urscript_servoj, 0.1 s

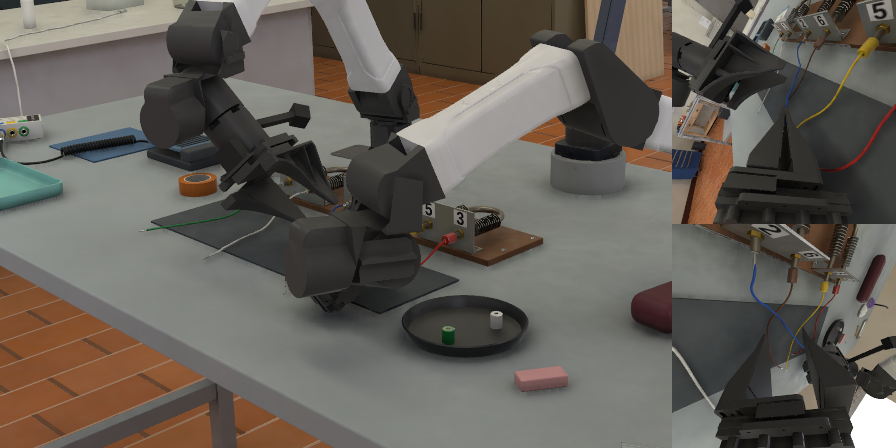R joints 10 35 85 63 47 -12, 399 -130 869, -15 67 -73, -30 67 68, 44. L joints 23 70 43 62 17 36, 447 -46 874, -34 -89 -30, -37 42 -83, 1. Camera 1302 758 1293, -68 -65 -33, -68 73 -4
servoj([0.1713, 0.6128, 1.4753, 1.0946, 0.8177, -0.2118]) # right
rq_move(104) # right
servoj([0.3964, 1.2165, 0.7514, 1.0820, 0.3018, 0.6200]) # left
rq_move(253) # left

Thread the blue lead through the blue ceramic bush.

servoj([0.1572, 0.7082, 1.3823, 1.1579, 0.7021, -0.3205]) # right
servoj([0.3951, 1.2165, 0.7461, 1.1253, 0.2990, 0.5861]) # left
rq_move(255) # left
